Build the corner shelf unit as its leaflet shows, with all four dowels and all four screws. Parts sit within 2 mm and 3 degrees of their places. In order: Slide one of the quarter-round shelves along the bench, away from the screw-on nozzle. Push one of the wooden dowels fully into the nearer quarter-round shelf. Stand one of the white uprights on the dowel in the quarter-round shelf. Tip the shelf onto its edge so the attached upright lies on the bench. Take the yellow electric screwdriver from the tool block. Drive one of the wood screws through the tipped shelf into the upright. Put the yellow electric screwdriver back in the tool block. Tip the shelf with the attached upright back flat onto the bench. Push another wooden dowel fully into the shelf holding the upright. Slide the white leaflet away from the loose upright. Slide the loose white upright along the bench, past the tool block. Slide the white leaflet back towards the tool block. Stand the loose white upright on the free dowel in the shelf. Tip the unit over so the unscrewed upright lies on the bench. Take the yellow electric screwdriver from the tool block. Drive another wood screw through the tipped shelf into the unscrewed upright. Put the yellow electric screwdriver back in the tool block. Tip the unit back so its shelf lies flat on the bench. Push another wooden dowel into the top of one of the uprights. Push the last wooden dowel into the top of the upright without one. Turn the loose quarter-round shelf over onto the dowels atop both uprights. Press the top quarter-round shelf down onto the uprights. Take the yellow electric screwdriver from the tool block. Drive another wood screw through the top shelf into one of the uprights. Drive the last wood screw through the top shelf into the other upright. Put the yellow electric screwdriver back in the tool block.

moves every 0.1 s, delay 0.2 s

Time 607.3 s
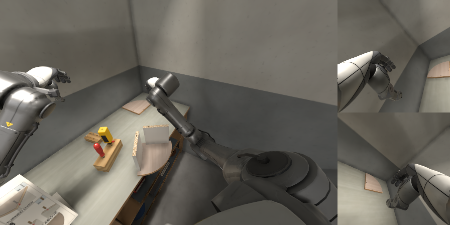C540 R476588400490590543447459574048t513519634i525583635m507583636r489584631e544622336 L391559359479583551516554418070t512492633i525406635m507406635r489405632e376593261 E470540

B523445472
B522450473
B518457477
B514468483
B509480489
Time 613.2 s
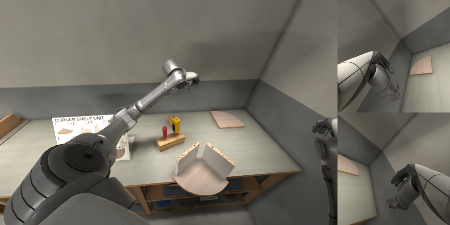C539 R643589323535590527545459579048t513519634i525583635m507583636r489584631e612622235 L533588416520595522425530440019t515475622i518428624m506453580r489457572e439597354 E536539

L467524530495499505500i500502500
L467524529495499504500t501495500
L468525528495499504500t500497500i500504499r500500499
L470529527495499505500t501491498i502510496m500500498r500500497
L472532525496499505500t500499500i500501500m500500501r500500499
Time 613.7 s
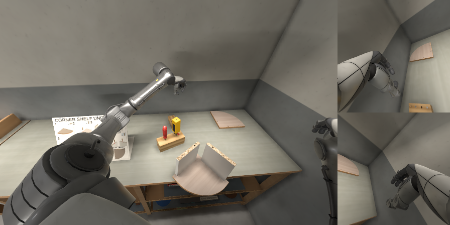C539 R643589323535590527545459579048t513519634i525583635m507583636r489584631e612622235 L517601430513598513424518438011t516470622i518431624m506453580r489457572e433594354 E536539

L476537521497499504500i499497501m500500501r500500501
L481542516497499503500
L487546511t500501500
L492548507500500501500
L496550502500500501500
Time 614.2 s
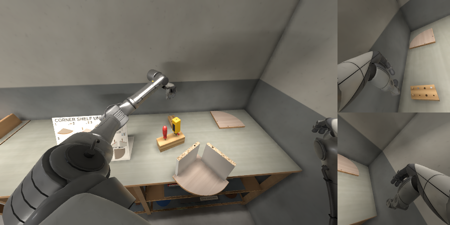C539 R643589323535590527545459579048t513519634i525583635m507583636r489584631e612622235 L502621443506600504424507436007t517467622i518433624m507453580r489457571e433594354 E536539

L498551499
L500549498
L501546498
L501538498
L500527498
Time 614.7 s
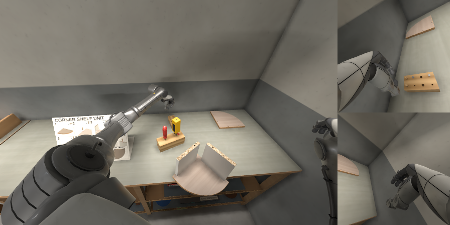C539 R643589323535590527545459579048t513519634i525583635m507583636r489584631e612622235 L500648445505600503423506436008t517467622i518432624m507453580r489457572e437602351 E536539

L500514498
L500505498
hold
hold
hold
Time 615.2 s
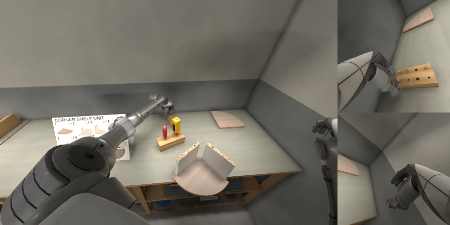C539 R643589323535590527545459579048t513519634i525583635m507583636r489584631e612622235 L500661445505600504423506436008t517467622i518432624m507453580r489457572e441606349 E536539

hold
L501498498
L503497498
L503497497
hold
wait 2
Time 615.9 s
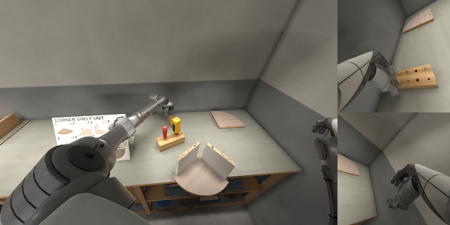C539 R643589323535590527545459579048t513519634i525583635m507583636r489584631e612622235 L501661445505600504424506436008t517467622i518432624m507453580r489457572e441606349 E536539

L499505500
L498511501
L499512501501500500500
L500510500
L500509498
L500507498
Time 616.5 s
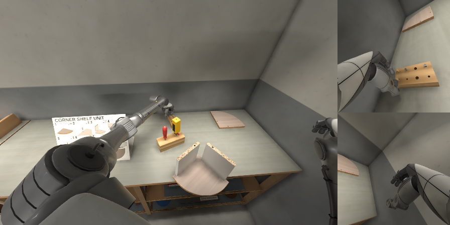C539 R643589323535590527545459579048t513519634i525583635m507583636r489584631e612622235 L500665446505600504423506436008t517467622i518432624m507453580r489457572e443607349 E536539

L500504498
L500501498
L500500498
hold
hold
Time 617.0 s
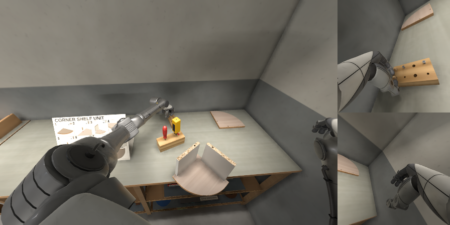C539 R643589323535590527545459579048t513519634i525583635m507583636r489584631e612622235 L500669446505600504423507436008t517467622i518432624m507453580r489457572e445607348 E536539

hold
hold
Lt500497500i500503500
Lt501496500i501505500
hold
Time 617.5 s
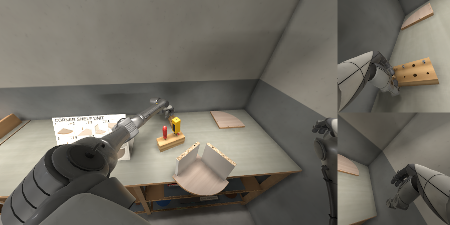C539 R643589323535590527545459579048t513519634i525583635m507583636r489584631e612622235 L500669446505600504423507436008t517467622i518432624m507453580r489457572e445608348 E536539

Lt501496501i501505500
Lt500496501i500505500
Lt501496500i500505500
Lt501495500i500505500
Lt500497499i500503499r500500499
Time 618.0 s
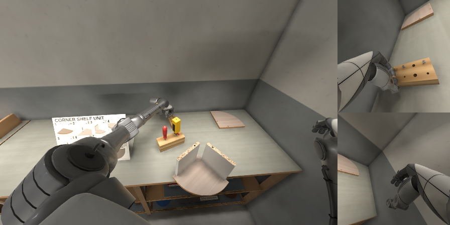C539 R643589323535590527545459579048t513519634i525583635m507583636r489584631e612622235 L500669446505600504424507436000t518461623i519439624m507453580r489457572e445608348 E536539

Lt500495498i501505497m500500497r500500497
Lt500494497i501506496
Lt501493497i502507496m500500496r500500497
Lt500493498i501507497m500500497r500500497
Lt500493498m500500497r500500497
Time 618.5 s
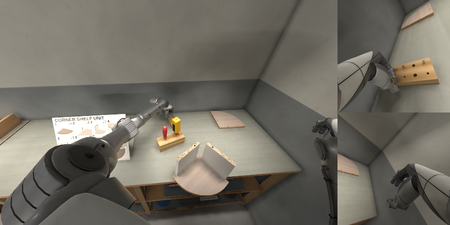C539 R643589323535590527545459579048t513519634i525583635m507583636r489584631e612622235 L500669446505600504424507436000t518460622i519440624m507453578r489457569e445608348 E536539

Lt501493498m500500497r500500497
hold
L500495499t500493498m500500497r500499497
L500489499
L500482498t500493498m500500497r500499497
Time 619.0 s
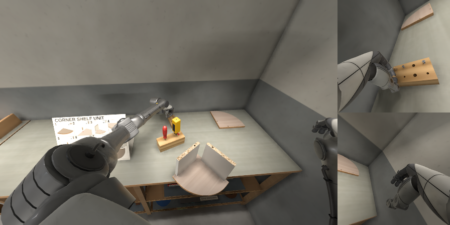C539 R643589323535590527545459579048t513519634i525583635m507583636r489584631e612622235 L500669446505600504424506436000t518459622i519440624m507453573r489457565e445608348 E536539

L500477497
L500469498t500493498m500499497r500499498
L500459498
L501451498
L501448498t500493497m500499499r500499499
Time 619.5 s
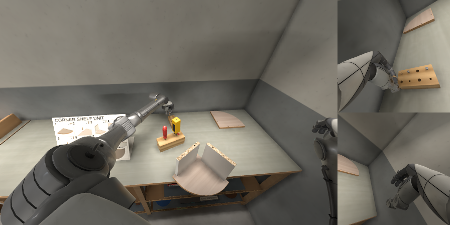C539 R643589323535590527545459579048t513519634i525583635m507583636r489584631e612622235 L500657446505600505424507436000t518459623i519440624m507452569r489455561e441606349 E536539

L501447499
L500446499
L500448498
L501450498
L501459498
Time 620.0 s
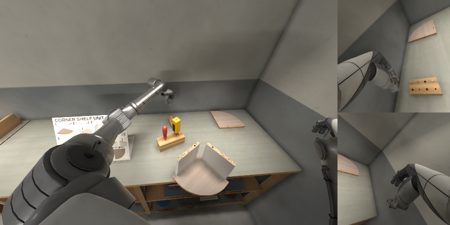C539 R643589323535590527545459579048t513519634i525583635m507583636r489584631e612622235 L500627446505600505424507436000t518459622i519440624m507451568r489454560e435595354 E536539

L501469498
L500481499t500493498
L500491499t500493498
Lt500493498
Lt500493498
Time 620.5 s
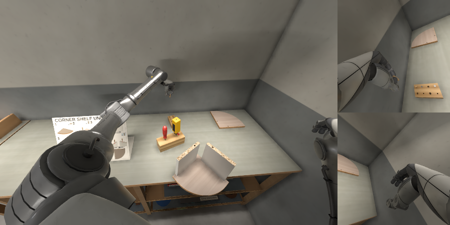C539 R643589323535590527545459579048t513519634i525583635m507583636r489584631e612622235 L500614446505600505424507436000t518459623i519440624m507451568r489454560e435590356 E536539

Lt500493498
Lt500493498
Lt500493497
L500500497t500493497
Lt500493497
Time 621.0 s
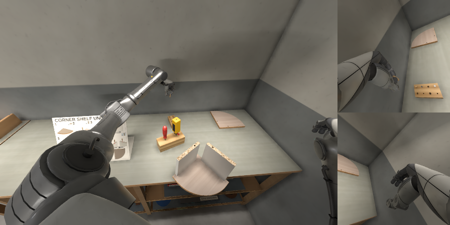C539 R643589323535590527545459579048t513519634i525583635m507583636r489584631e612622235 L500614446505600504424507436000t518459623i519440624m507451568r489454560e435589356 E536539

L500499498t500493498
Lt500494498
Lt500494498
Lt500493498 B499499499
Lt500493498 B491497490
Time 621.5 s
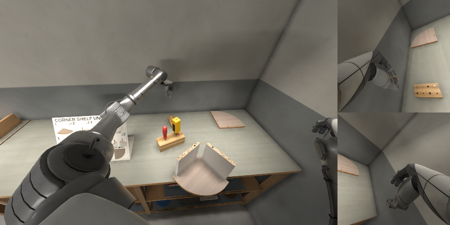C539 R643589323535590527545459579048t513519634i525583635m507583636r489584631e612622235 L500614446505600504423507436000t518459623i519440624m507451568r489454560e434590356 E536539

Lt500493498 B476493475
Lt500493497 B463489461
Lt500493497 B459487457
Lt499493497 B465489463
Lt499494498 B478493477
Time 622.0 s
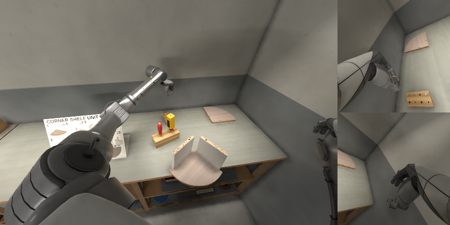C540 R643589321535590527545459579048t513519634i525583635m507583636r489584631e612622237 L500614444505600504423506436000t518459623i519440624m507451568r489454560e432590355 E536539

Lt499494498
Lt499493498
Lt499493498
Lt499493498
Lt499493497
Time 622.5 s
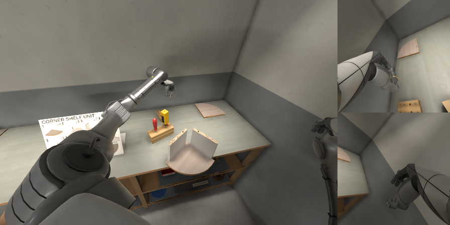C540 R643590323534590527545459579048t513519634i525583635m507583636r489584631e612621233 L501616446505600504423506436000t518459623i519440624m507451568r489454560e435589355 E536539

Lt499493497
Lt499493497
Lt499493498
Lt499494498
Lt499494498
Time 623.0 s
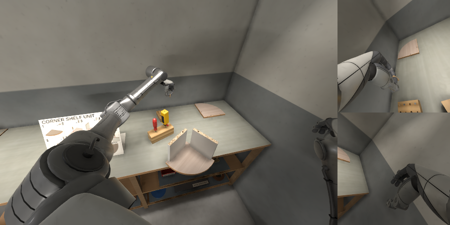C539 R643589323535590527545459579048t513519634i525583635m507583636r489584631e612622235 L500614446505600504424507436000t518459623i519440624m507451568r489454560e435590357 E536539

L501497492500501500500t499493498
L503496483500503500500t499493498
L506496471500506500500t499493498
L510496460500509500500t499493497
L512496452500512500500t499493497
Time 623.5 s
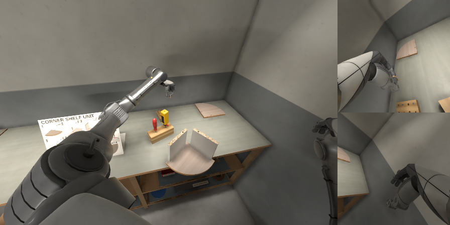C539 R643589323535590527545459579048t513519634i525583635m507583636r489584631e612622235 L502614440505600504421506440000t518459623i519440624m507451568r489454560e431591355 E536539

L513496447500513500500t499493497
L513496445499513500500t499493498
L513496444499513500500t499493498
L514495445499513500500t499493498
L514495445499513500500t499493497
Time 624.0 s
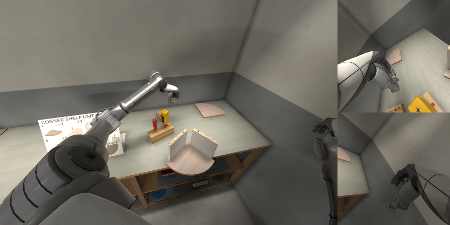C539 R643589323535590527545459579048t513519634i525583635m507583636r489584631e612622235 L508612416505600504410507457000t518459623i519440624m507451568r489454560e424596350 E536539

L513495445498513500500t499493497
L513496445498514500500t499493497
L514496445499514500500t499494498
L514496444499513500500t499494498
L512504451499511500500t499494498
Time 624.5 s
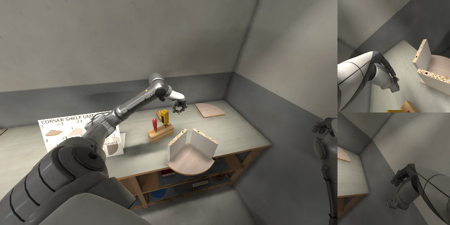C539 R643589323535590527545459579048t513519634i525583635m507583636r489584631e612622235 L515611387506600502402506479000t518459622i519440624m507451568r489454560e418600346 E536539

L509519463499509500500t499493498
L506528477499506500500t499493498e503520488
L503526489t499493498
L501518496t499493497
Lt499493497
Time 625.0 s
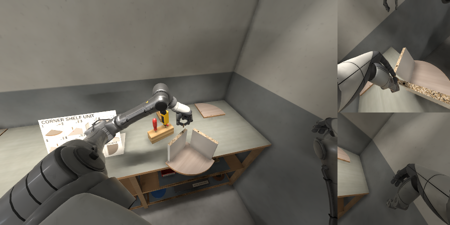C539 R643589323535590527545459579048t513519634i525583635m507583636r489584631e612622235 L520619368506600501400506495000t518459623i519440624m507451568r489454560e418606342 E536539

Lt499493497
Lt499493498
Lt499494498
Lt499494498
Lt499493497
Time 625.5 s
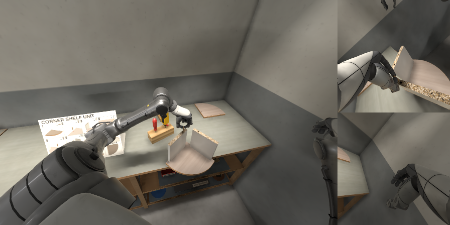C539 R643589323535590527545459579048t513519634i525583635m507583636r489584631e612622235 L520622368506600501400506495000t518459623i519440624m507451568r489454560e418608340 E536539

L499499500t499493497
Lt498493498
Lt498494498
Lt498494498
Lt498493497
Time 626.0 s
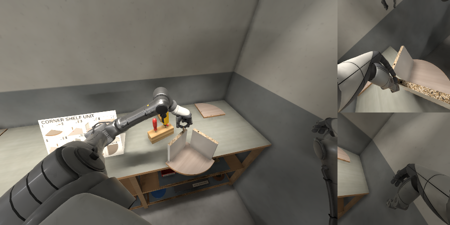C539 R643589323535590527545459579048t513519634i525583635m507583636r489584631e612622235 L520622368506600501400506495000t518459623i519440624m507451568r489454560e418608340 E536539

L500500498t498493497
L500503499t498493498
L499507499t498494498
L499509499t498494498
L500508499t498493497
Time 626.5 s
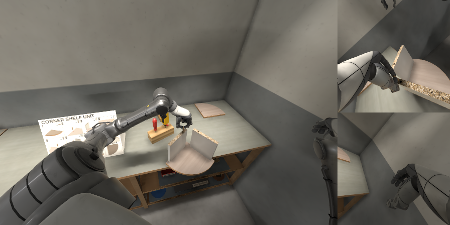C539 R643589323535590527545459579048t513519634i525583635m507583636r489584631e612622235 L520623368506600501400506495000t518459623i519440624m507451568r489454560e417608339 E536539

L500505499t498493497
Lt498493497
Lt498494498
Lt498494498
Lt498494498
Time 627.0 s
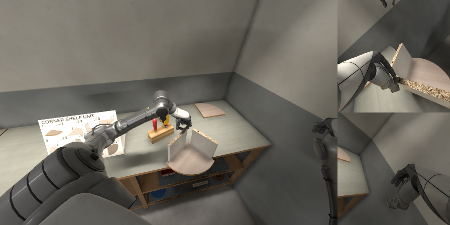C539 R643589323535590527545459579048t513519634i525583635m507583636r489584631e612622235 L520626369506600501400506495000t518459622i519440624m507451568r489454560e417610338 E536539

L500501498t498493498
L500503498t498493498
L500502499t498493498
Lt498493497
Lt498493497
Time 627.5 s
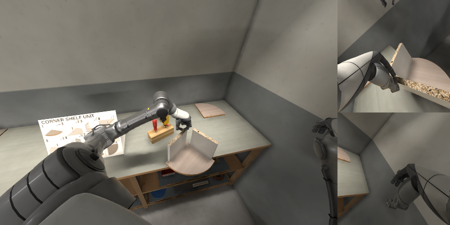C539 R643589323535590527545459579048t513519634i525583635m507583636r489584631e612622235 L520627368506600501400506495000t518459623i519440624m507451568r489454560e417610337 E536539

Lt498493497
Lt498492497i502508496
L500500498t498490496i502511494
L500501499t498490496
L500501499t499490496
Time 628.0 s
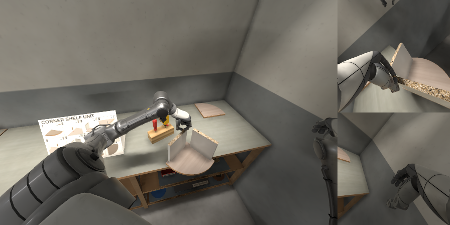C539 R643589323535590527545459579048t513519634i525583635m507583636r489584631e612622235 L520627369506600501400506495000t518459622i519440624m507451568r489454560e417610337 E536539

Lt498490496
Lt498490496
Lt498490496
L499500498t498490496
Lt498490496
Lt499492497i502508496
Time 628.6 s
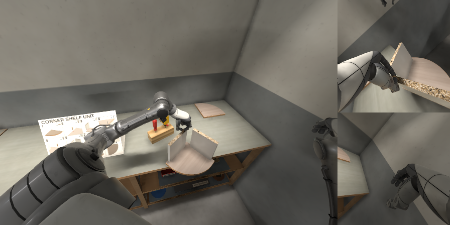C539 R643589323535590527545459579048t513519634i525583635m507583636r489584631e612622235 L520628369506600501400506495000t518459622i519440624m507451568r489454560e417611337 E536539

Lt500497499i501503499
Lt500501500i500499500
hold
Lt500501500
L500499499t500501500i500500499
Lt500503500i500498500
Lt499505500i499494500m500501504r500501503
Li499494500m500502507r500501506
Li499497500m500502508r500501506
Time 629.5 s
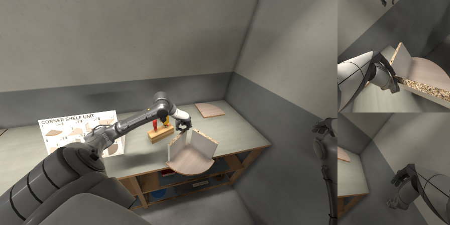C539 R643589323535590527545459579048t513519634i525583635m507583636r489584631e612622235 L520628369506600501400506495001t518462622i519437624m507451568r489454560e417611337 E536539

Lm500501508r500501506
Lr500501505
Lr500501505
Lm500499502r500501503
hold
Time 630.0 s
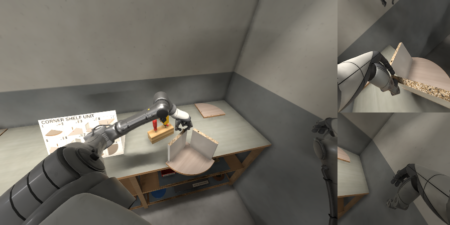C539 R643589323535590527545459579048t513519634i525583635m507583636r489584631e612622235 L520628369506600501400506495006t517465622i518432624m507454578r489456568e417611337 E536539

L500498499
L500492499
L500487499
L500487498
L501491498
